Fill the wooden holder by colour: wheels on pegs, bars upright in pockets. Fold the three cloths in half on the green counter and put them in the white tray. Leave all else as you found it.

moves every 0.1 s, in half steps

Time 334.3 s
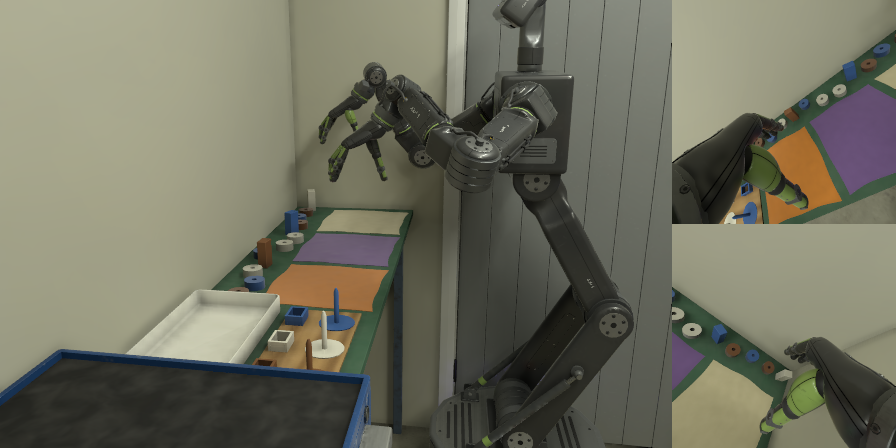C516 R499571721500600500402500519096t515488623i521606624m504606625r487607622l472604602e566583732 L509577607501600500598499482096t515512623i521394624m504394625r487393622l472396602e562557537

R504498502 L502498502
B501503500
R502498502 B505512500
L502498498 B509524500
R497498492 B514535500
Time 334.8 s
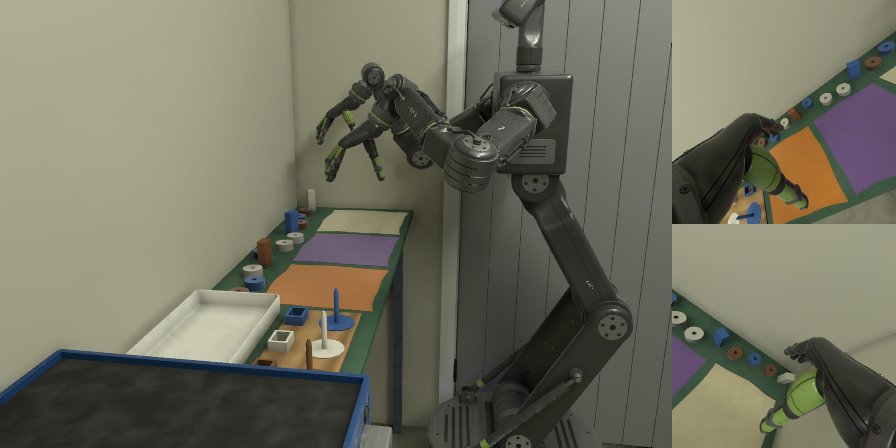C516 R496571717500600500402500519096t515488623i521606624m504606625r487607622l472604602e563582728 L506576603501600500598499482096t515512623i521394624m504394625r487393622l472396602e559557533

B517545500
B520551501
B521554501
B522555500
B521553500
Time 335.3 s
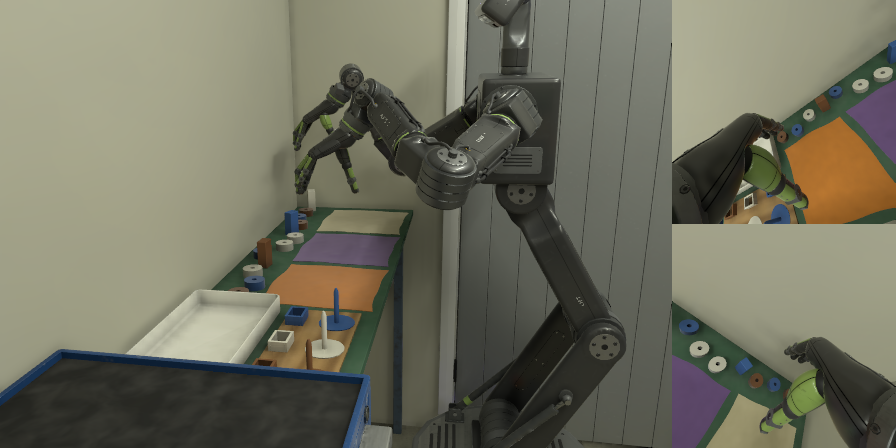C516 R480570689500600500402500519096t515488623i521606624m504606625r487607622l472604602e548582704 L489577576501600501598499482096t515512623i521394624m504394625r487393622l472396602e544557509

B518547500
B515539500
B512531500
B507519500
hold
